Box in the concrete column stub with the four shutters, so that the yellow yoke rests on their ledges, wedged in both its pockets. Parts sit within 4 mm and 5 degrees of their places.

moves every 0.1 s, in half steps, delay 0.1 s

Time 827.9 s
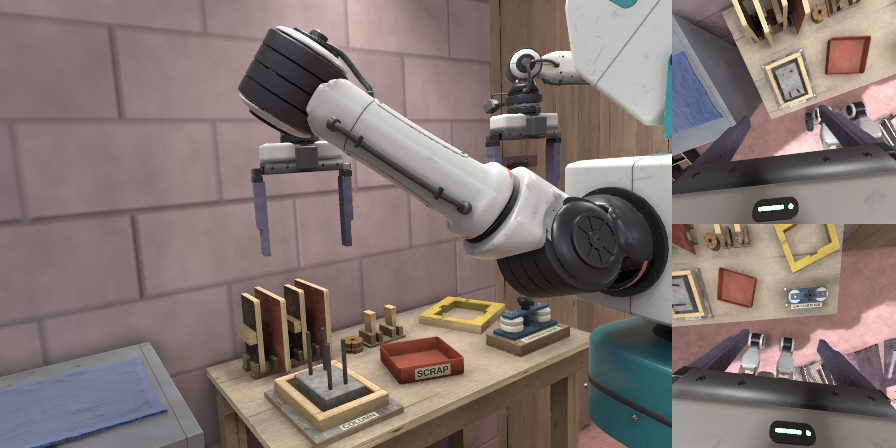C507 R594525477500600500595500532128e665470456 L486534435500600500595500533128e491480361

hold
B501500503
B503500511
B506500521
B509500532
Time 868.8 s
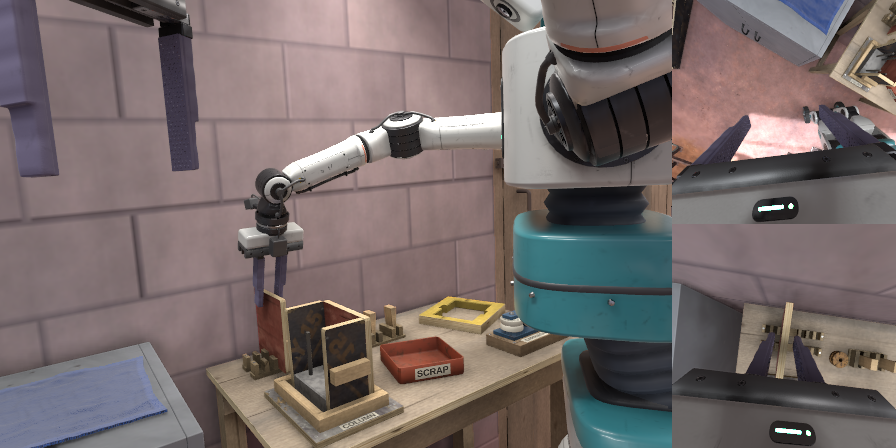C507 R458573491485596525585500553034e537486494 L458499338500600500537500593128e518445294

R500506500
hold
R500500500500498500466
hold
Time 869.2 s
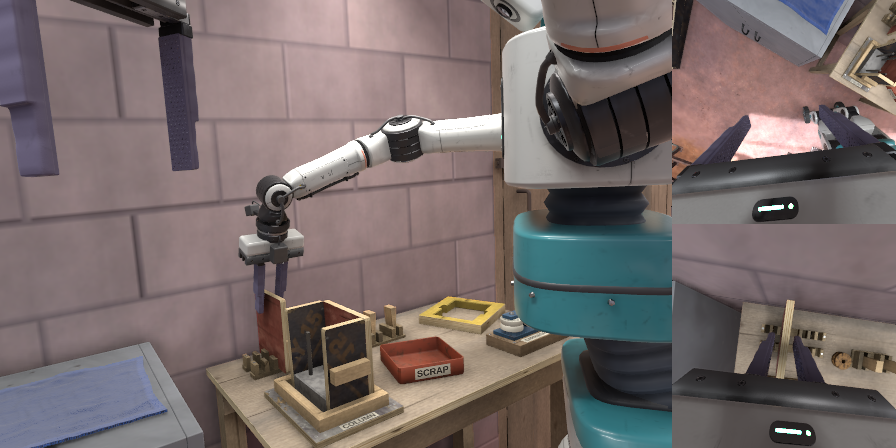C507 R458576491485596525585500553034e537488493 L458499338500600500537500593128e518445294

hold
hold
hold
hold
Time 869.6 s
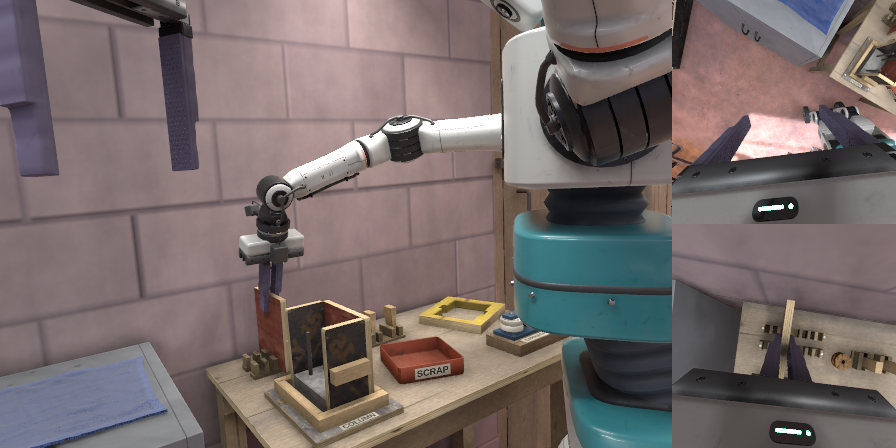C507 R458576491484596525585500553012e537488494 L458499338500600500537500593128e518445294

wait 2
R500486500
R500472500
R500456500
R500448498
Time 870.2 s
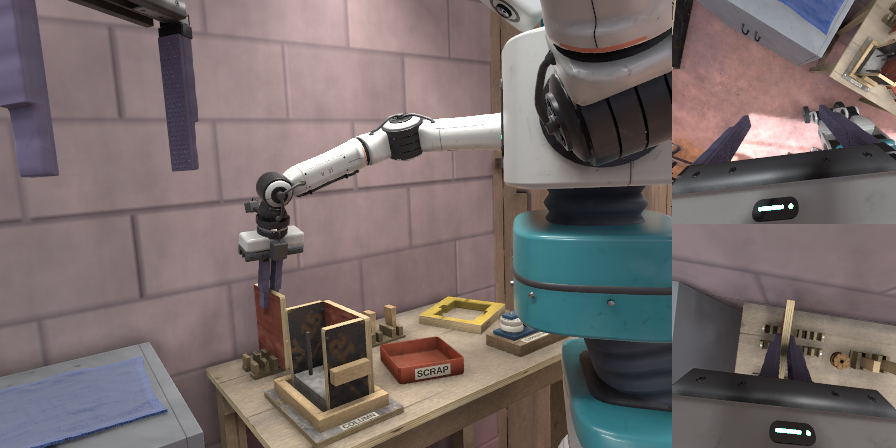C507 R458573491484596525585500553011e537486494 L458499338500600500537500593128e518445294

R500454500
R502468500
R500484500
hold
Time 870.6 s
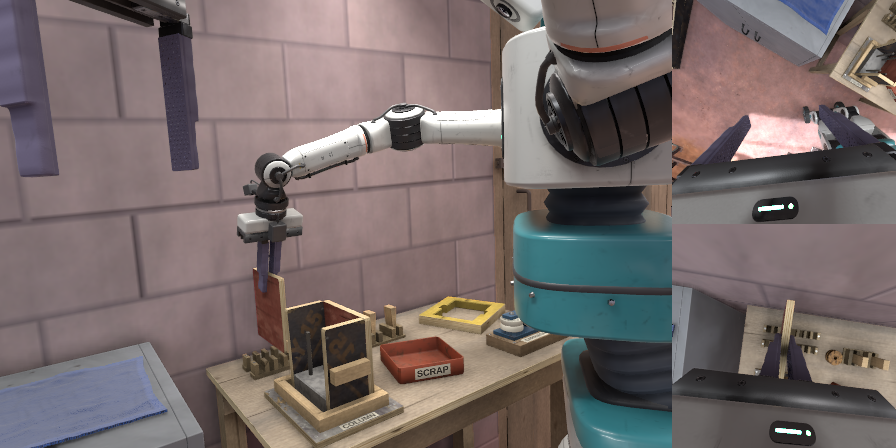C507 R458564491484596525585500553011e538481495 L458499338500600500537500593128e518445294

hold
hold
R489498480
R476498454
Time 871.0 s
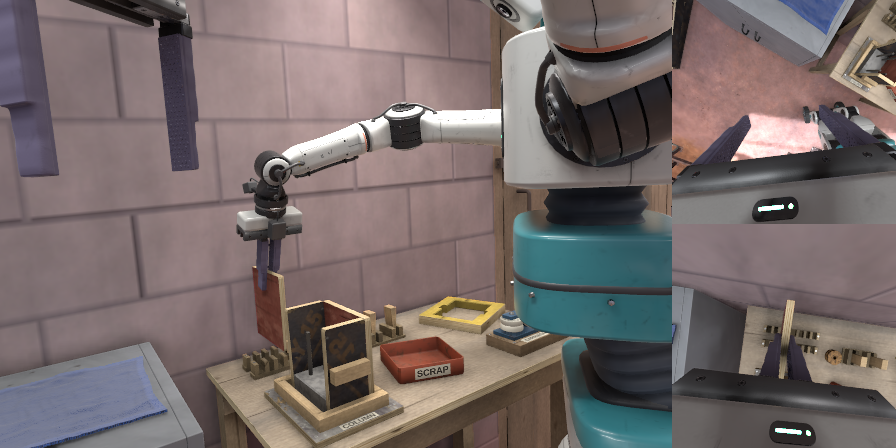C507 R457563491484596525585500553011e538481495 L458499338500600500537500593128e518445294

R472498427
R475500407
R493500399
R514498398500500502500
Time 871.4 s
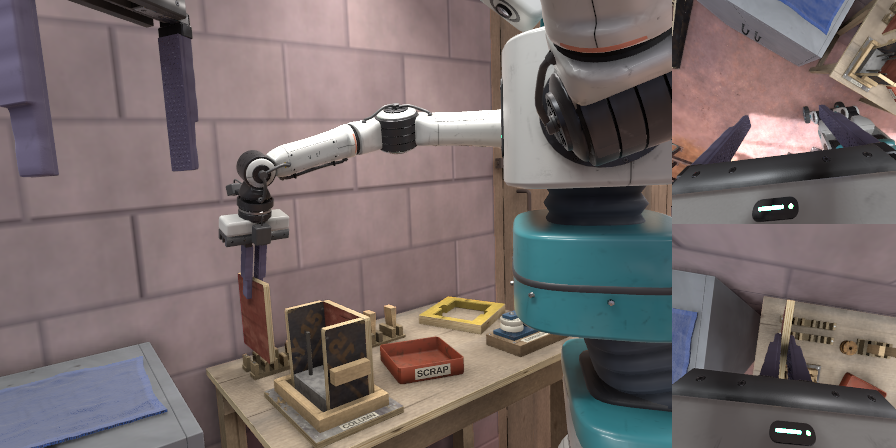C507 R452564474485596525585500553011e532483484 L458499338500600500537500593128e518445294

R533496401
R549498407
R564498416
R572498426
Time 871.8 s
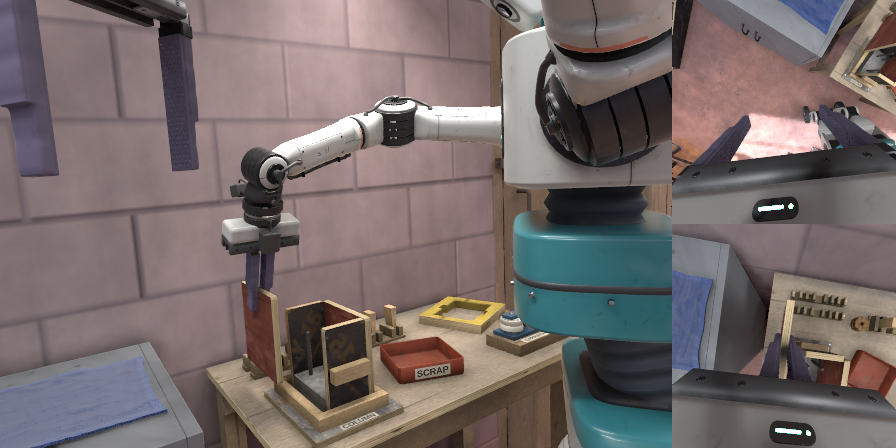C507 R461563452483595526585500553011e530480478 L458499338500600500537500593128e518445294

R575500444
R568500460e505476505
R548498478
R524496490
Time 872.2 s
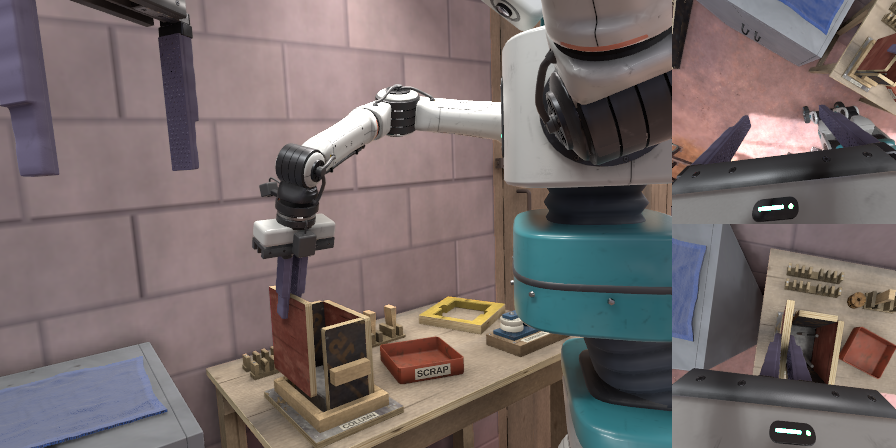C507 R476563441483595526585501553011e532474479 L458499338500600500537500593128e518445294

R510498498
hold
R500500500
hold
hold
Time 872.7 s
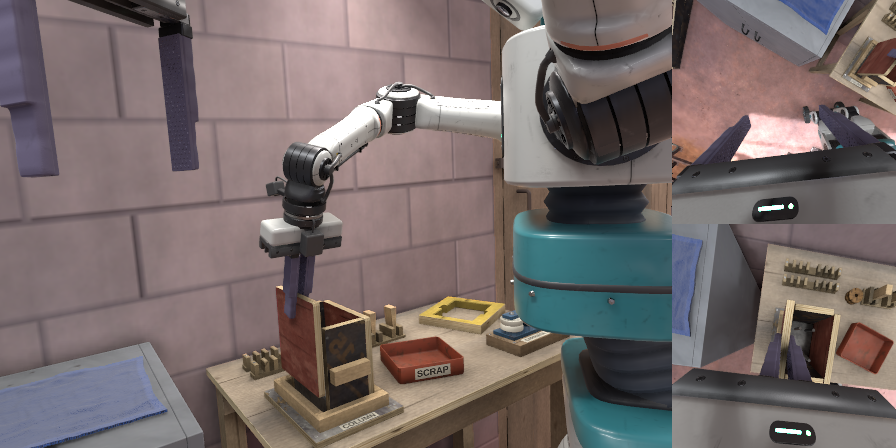C507 R478563440484595525585500553011e532473479 L458499338500600500537500593128e518445294

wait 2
R507502502501500498500
R512506505502500493500
R507506504
R503504503
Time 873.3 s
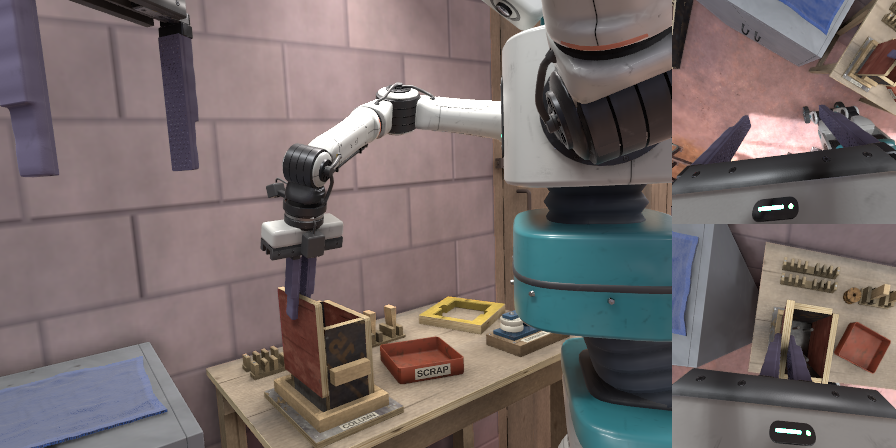C507 R479564441486596526585498553011e532474479 L458499338500600500537500593128e518445294

R500504500500500500500
R498506499499500502500
R498510499
R500514500500500502500
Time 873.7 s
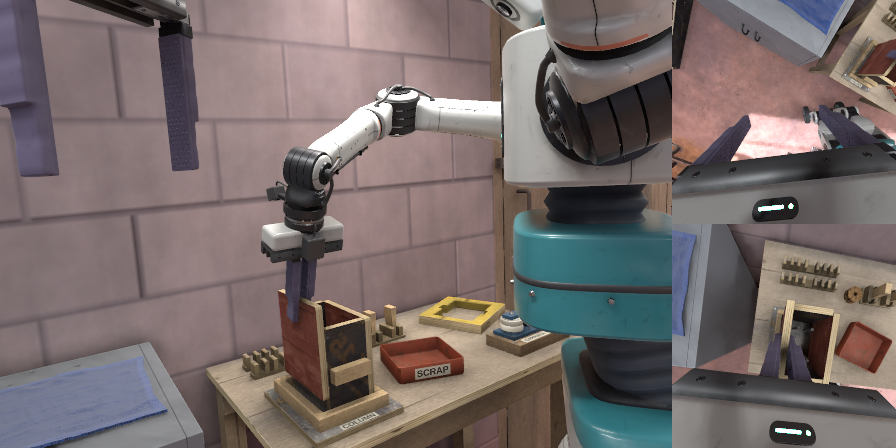C507 R479565441485596525585499553011e532475480 L458499338500600500537500593128e518445294

R502514500
R504514501
R502518501
R500524500
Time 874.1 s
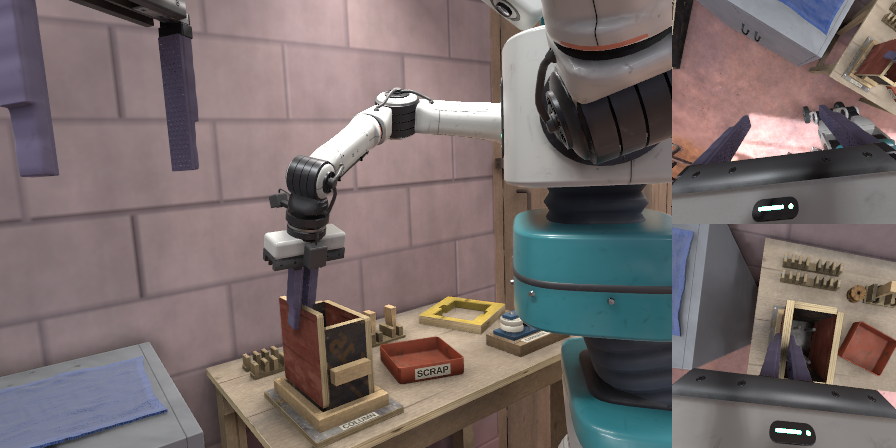C507 R479569441484595525585500553011e531476480 L458499338500600500537500593128e518445294

R498524499
R498522499
R500516500
R502510500
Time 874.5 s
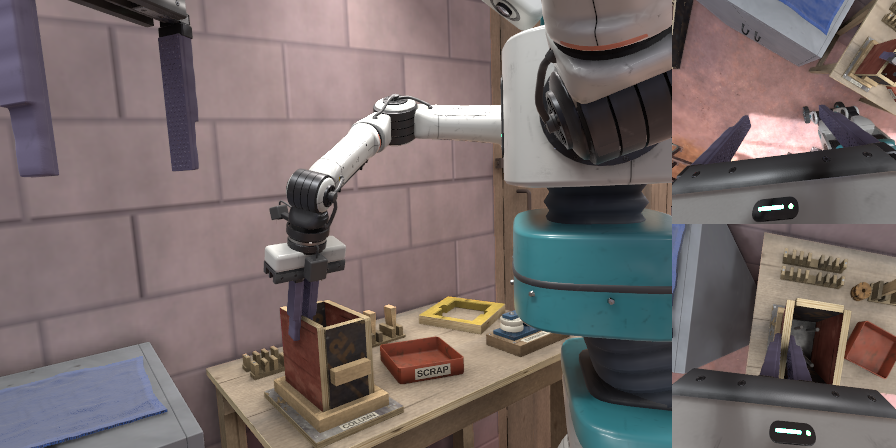C507 R479574441485595526585499553011e531479479 L458499338500600500537500593128e518445294

hold
hold
R500504500500500500523
hold
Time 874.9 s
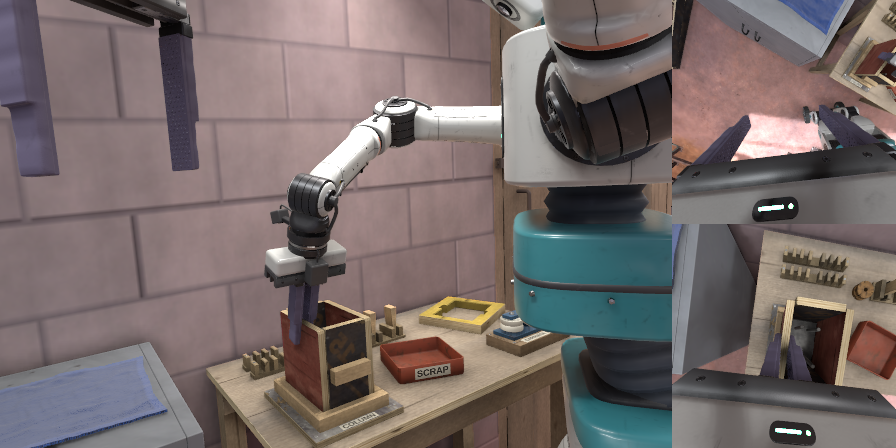C507 R479575441484595525585500553011e531480479 L458499338500600500537500593128e518445294

hold
hold
hold
R500500500
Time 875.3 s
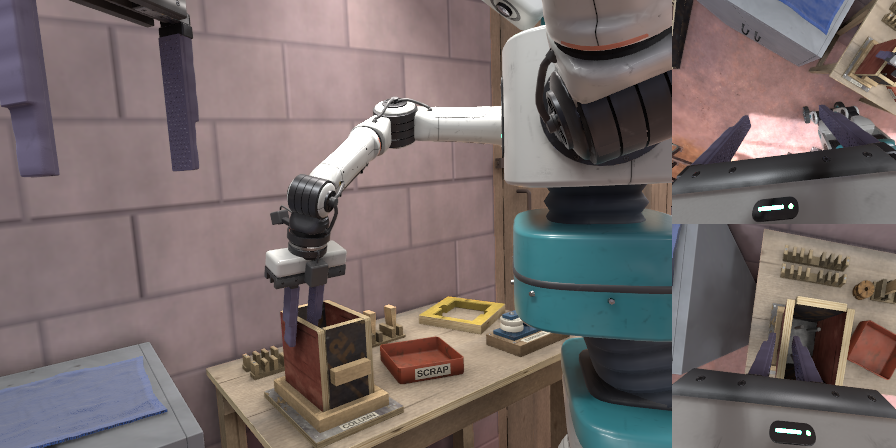C507 R479576441485596525585500553034e531480479 L458499338500600500537500593128e518445294

R500496500
R500492500
R500482500
R500468500
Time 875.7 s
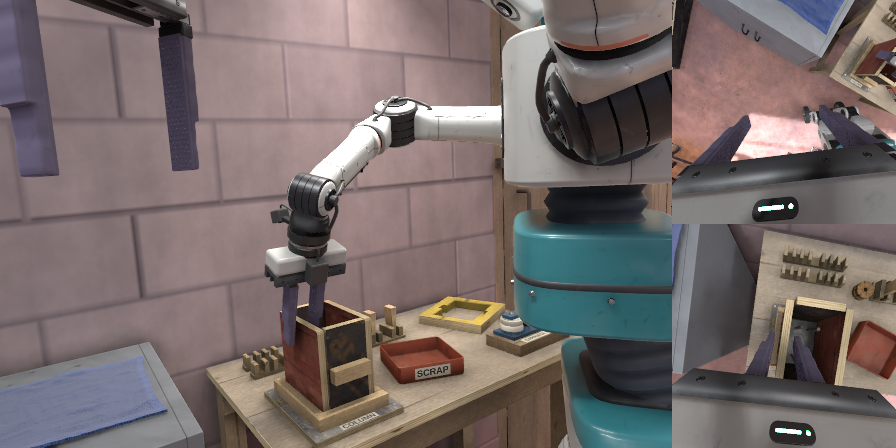C507 R479575441484595525585500553034e531480479 L458499338500600500537500593128e518445294

R499454506498500500500
R498440517498500499500
R495448538495500495500
R492476566490500494500
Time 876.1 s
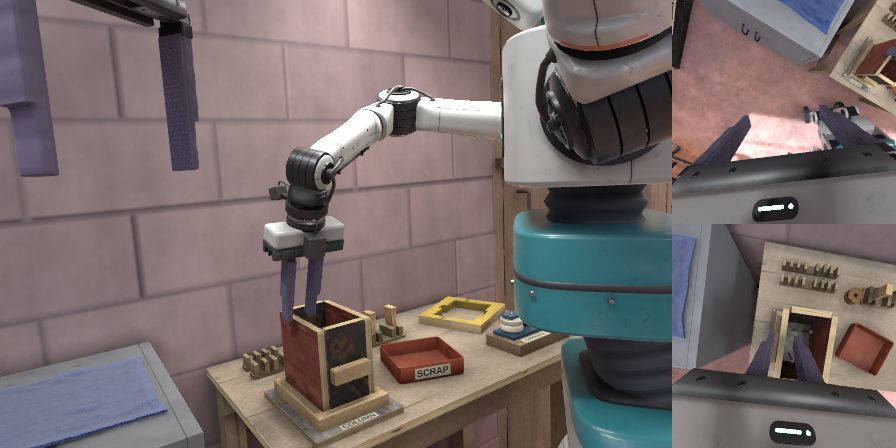C507 R479563444485596524585500553034e533474482 L458499338500600500537500593128e518445294

R490494585488500493500
R489500589488500493500
R492508574490500492500
R498524550493500496500
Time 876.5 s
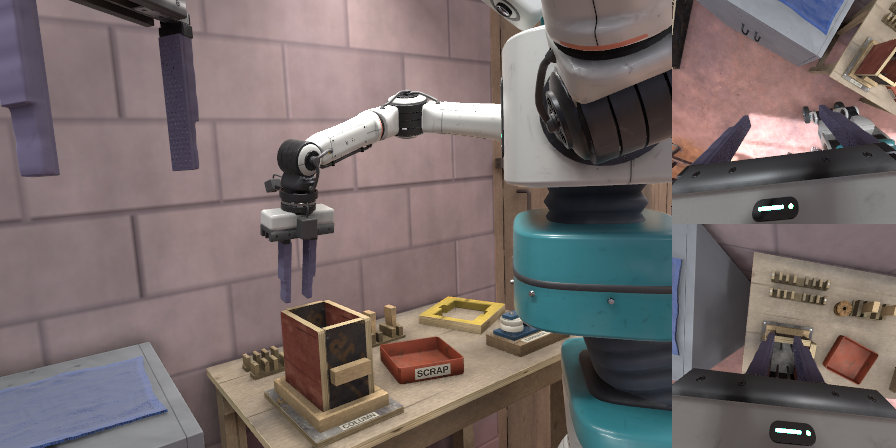C507 R476562462490598515585500553034e539475495 L458499338500600500537500593128e518445293

R502532526
R507528504500500500500
R510516489
R511506485
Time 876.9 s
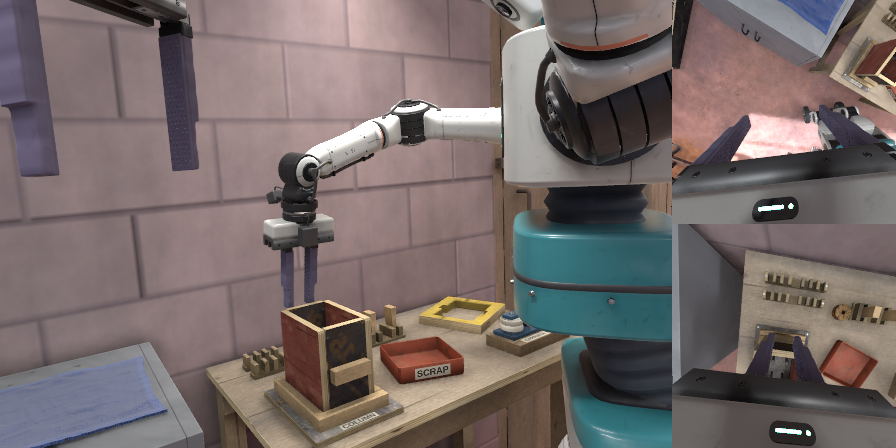C507 R477568466492599513585500553034e541479499 L458499338500600500537500593128e518445293

R509502487
hold
R500490500
R497474505
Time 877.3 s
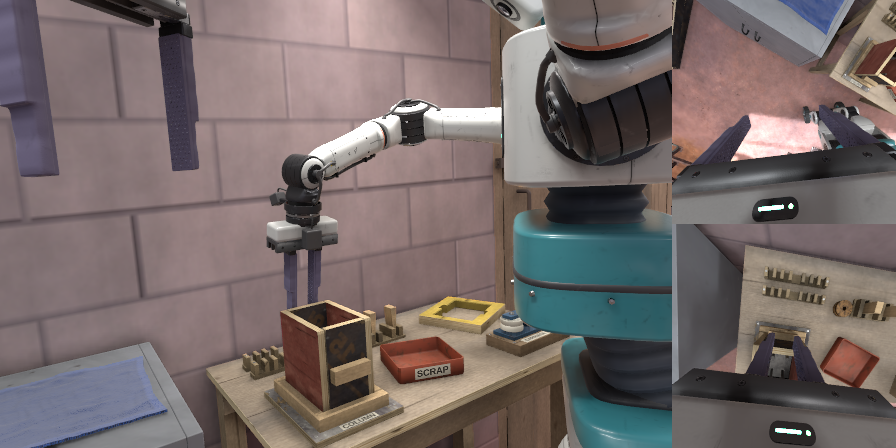C507 R479568464492599513585500553034e541479499 L458499338500600500537500593128e518445294

R495468505e504480499
R497476505e501482498
R499488502
hold
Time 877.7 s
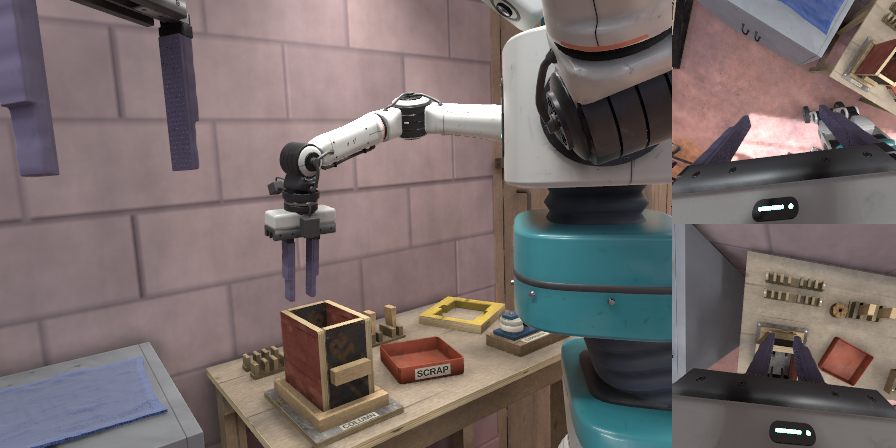C507 R478562465492599513585500553034e542475499 L458499338500600500537500593128e518445294

hold
hold
hold
hold
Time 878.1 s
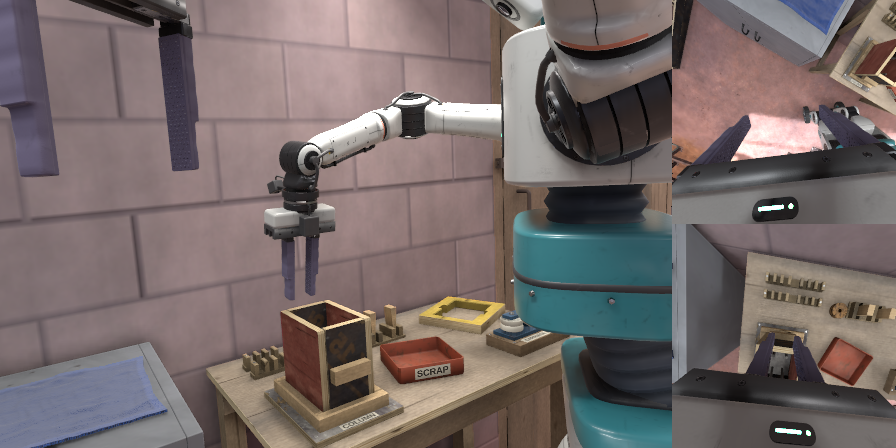C507 R478562465492599513585500553034e542475499 L458499338500600500537500593128e518445294

R519496512500506498516
R542494527498512499500
R564496542498518499500
R581500552498524499500
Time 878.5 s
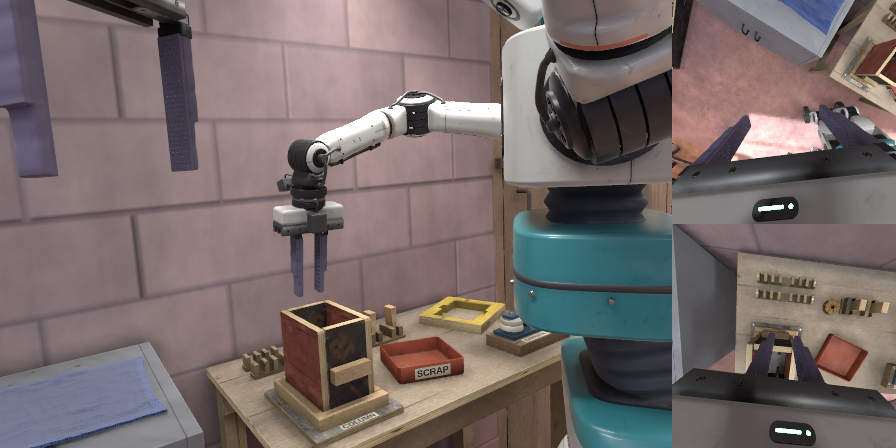C507 R484561469493599512588500548040e545474503 L458499338500600500537500593128e518445293

R586502557498526499500
R588506556497526497500
R588508556497526497500
R588510556498528499500e584500547
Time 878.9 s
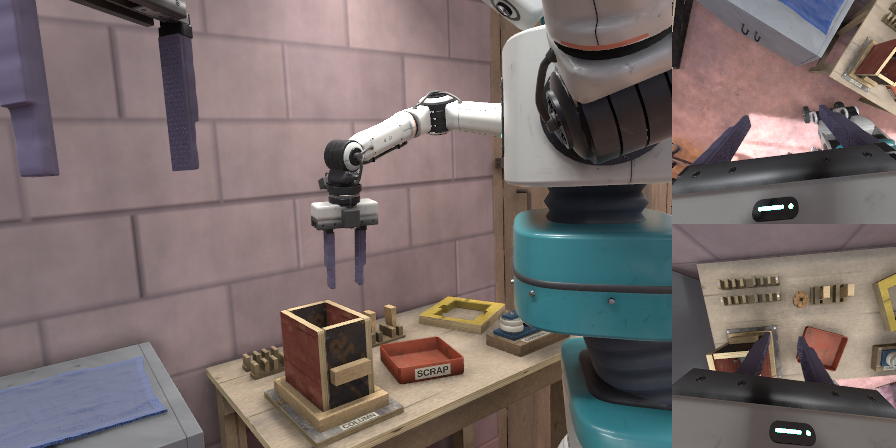C507 R503562481496599511595500530050e560473516 L458499338500600500537500593128e518445293

R590512556498528499500e591502543
R590514554495526497500
R588516555495524497500
R587520553498524499500
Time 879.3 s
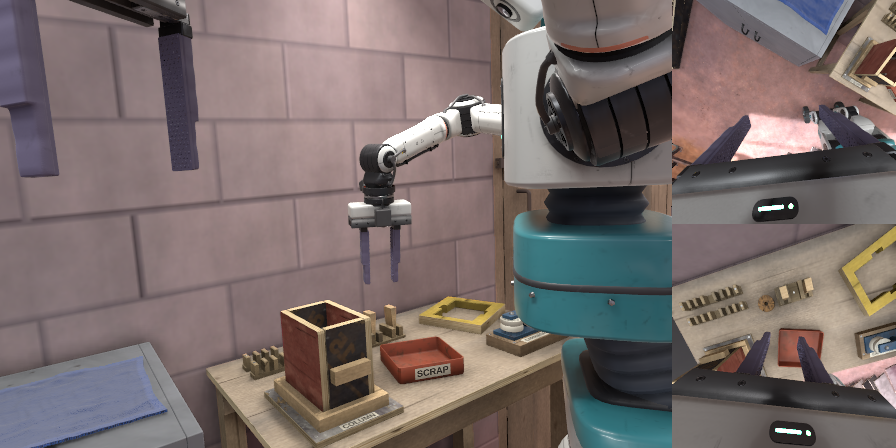C507 R523565494499600509600501510050e581475527 L458499338500600500537500593128e518445294

R587524553498526499500
R587528551498526499500
R584534549498524499500
R584538549498524499500
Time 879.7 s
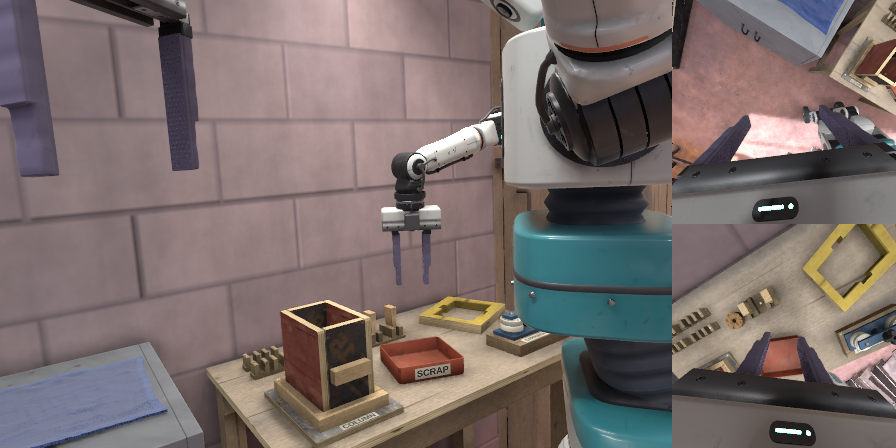C507 R542571505500600506600501490050e605482531 L458499338500600500537500593128e518445294

R584538549498524499500
R586536549498524500500
R587534551498524500500e601530465
R585530551498526500500
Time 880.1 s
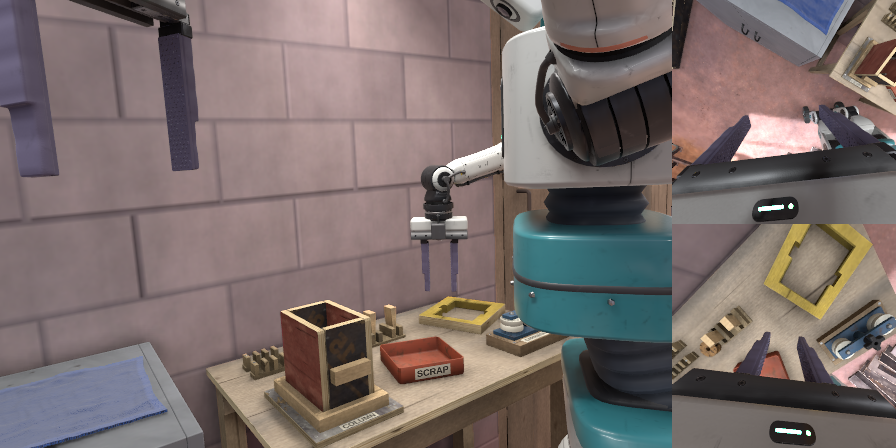C507 R561579516500600504596501472050e629492527 L458499338500600500537500593128e518445294

R583530554498526499500
R581532552498524500500
R583532554500524500500e565512453
R583532552500524500500e556516453
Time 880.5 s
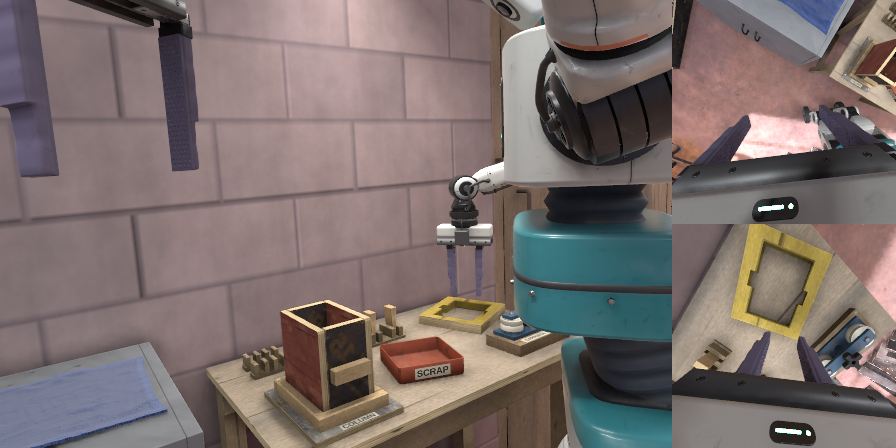C507 R579586528501600501589500454050e648495517 L458499338500600500537500593128e518445293

R573528546498522500500
R559522539498518500500
R541514525500512500500
R520508514500506500500
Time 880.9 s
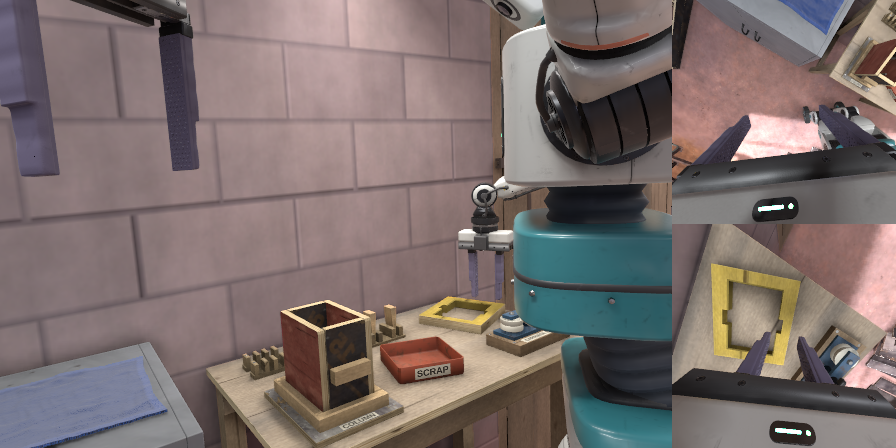C507 R595592538500600500580500440050e659497508 L458499338500600500537500593128e518445293

R507504504
hold
R500500500
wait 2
R500516498
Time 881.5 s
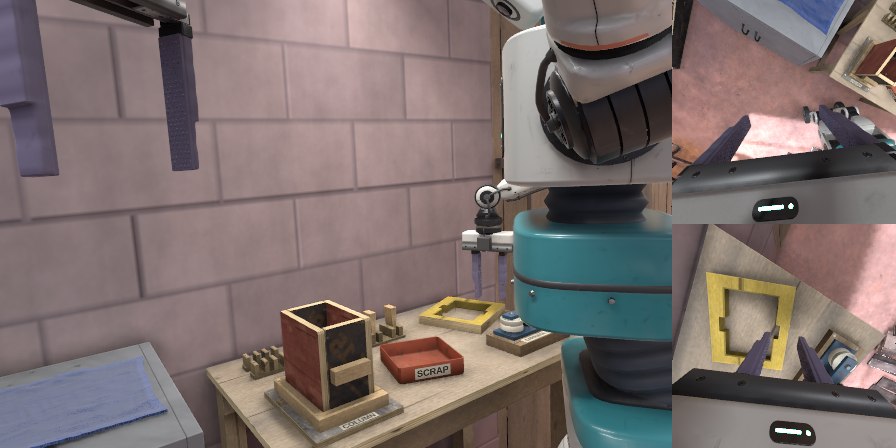C507 R596592539500600500580500440050e659497508 L458499338500600500537500593128e518445293

R500534498
R500546500
R500548500
R500542500e477490522
